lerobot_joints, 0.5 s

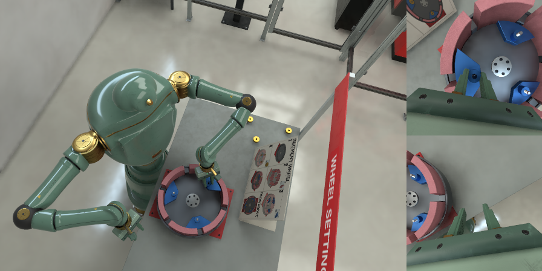R joints 106 78 -107 135 -133 81 26, 404 -303 1030, 37 8 -93, 20 -98 0, 39. L joints 99 34 -109 122 -140 78 51, 438 92 973, 33 -14 -93, -38 -93 1, 26. Torso joints 368. Base. Camera 654 -259 2307, -28 34 -90, 68 73 6
{"right_j1.pos": 106.1, "right_j2.pos": 78.3, "right_j3.pos": -106.9, "right_j4.pos": 135.1, "right_j5.pos": -132.7, "right_j6.pos": 81.3, "right_j7.pos": 25.5, "right_grip.pos": 35, "left_j1.pos": 98.6, "left_j2.pos": 34.4, "left_j3.pos": -109.4, "left_j4.pos": 121.5, "left_j5.pos": -140.2, "left_j6.pos": 77.7, "left_j7.pos": 51.0, "left_grip.pos": 23, "t1.pos": 367.7, "forward.pos": 0.0, "left.pos": 0.0, "turn_left.pos": 0.0}

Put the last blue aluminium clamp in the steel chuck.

{"right_j1.pos": 106.1, "right_j2.pos": 78.4, "right_j3.pos": -106.9, "right_j4.pos": 135.1, "right_j5.pos": -132.8, "right_j6.pos": 81.2, "right_j7.pos": 25.5, "right_grip.pos": 35, "left_j1.pos": 97.7, "left_j2.pos": 34.1, "left_j3.pos": -109.8, "left_j4.pos": 121.3, "left_j5.pos": -141.4, "left_j6.pos": 77.4, "left_j7.pos": 51.7, "left_grip.pos": 0, "t1.pos": 367.8, "forward.pos": 0.0, "left.pos": 0.0, "turn_left.pos": 0.0}
